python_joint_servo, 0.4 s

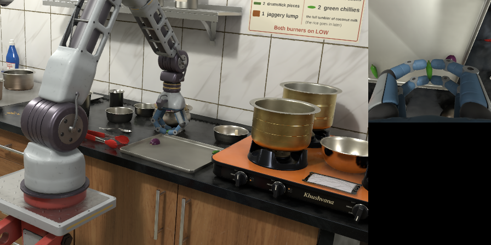R joints 5 21 117 0 42 -102, 778 -43 52, 0 0 -100, -13 99 0, 6, tips 18 -12 130, 18 10 130, -18 9 130, -18 -9 130. Torso joints 336. Camera -476 -845 509, 83 49 -27, 53 -85 6
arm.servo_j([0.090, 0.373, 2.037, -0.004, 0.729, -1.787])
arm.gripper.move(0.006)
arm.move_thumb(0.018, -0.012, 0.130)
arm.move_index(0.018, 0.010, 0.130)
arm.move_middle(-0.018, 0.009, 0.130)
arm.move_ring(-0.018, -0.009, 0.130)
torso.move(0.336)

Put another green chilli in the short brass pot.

arm.servo_j([0.188, 0.307, 1.918, -0.012, 0.958, -1.848])
arm.gripper.move(0.000)
arm.move_thumb(0.018, -0.009, 0.128)
arm.move_index(0.018, 0.006, 0.127)
arm.move_middle(-0.018, 0.004, 0.128)
arm.move_ring(-0.018, -0.004, 0.128)
